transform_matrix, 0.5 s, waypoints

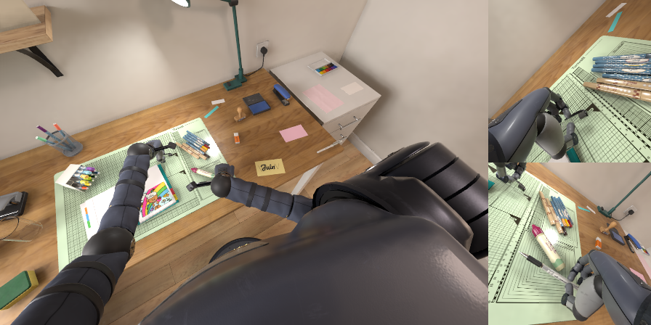R 429 -104 772, 0 0 -100, 92 -38 0, 0, tips 18 36 106, 19 54 108, 6 44 68, -10 40 60, -21 39 54. L 668 78 773, 0 -1 -100, -98 19 -1, 2, tips 17 -33 107, 19 -56 107, 6 -44 67, -10 -40 59, -21 -40 54. Camera 109 -32 1486, 43 -24 -87, -49 -87 0
right matrix: 0.383 0.924 -0.002 0.429 0.924 -0.383 0.003 -0.104 0.003 -0.003 -1.000 0.772; gripper: 0.000; thumb: 0.018 0.036 0.106; index: 0.019 0.054 0.108; middle: 0.006 0.044 0.068; ring: -0.010 0.040 0.060; little: -0.021 0.039 0.054
left matrix: -0.192 -0.981 0.004 0.668 -0.981 0.192 -0.008 0.078 0.007 -0.006 -1.000 0.773; gripper: 0.002; thumb: 0.017 -0.033 0.107; index: 0.019 -0.056 0.107; middle: 0.006 -0.044 0.067; ring: -0.010 -0.040 0.059; little: -0.021 -0.040 0.054

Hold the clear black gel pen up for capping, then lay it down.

right matrix: 0.505 0.862 -0.034 0.436 0.838 -0.480 0.261 -0.091 0.208 -0.160 -0.965 0.817; thumb: 0.020 0.053 0.096; index: 0.023 0.038 0.096; middle: 0.007 0.044 0.064; ring: -0.010 0.040 0.058; little: -0.021 0.040 0.052
left matrix: 0.048 -0.999 -0.008 0.658 -0.987 -0.046 -0.153 0.060 0.152 0.015 -0.988 0.833; gripper: 0.000; thumb: 0.020 -0.051 0.096; index: 0.022 -0.041 0.099; middle: 0.006 -0.044 0.063; ring: -0.010 -0.041 0.057; little: -0.021 -0.041 0.051
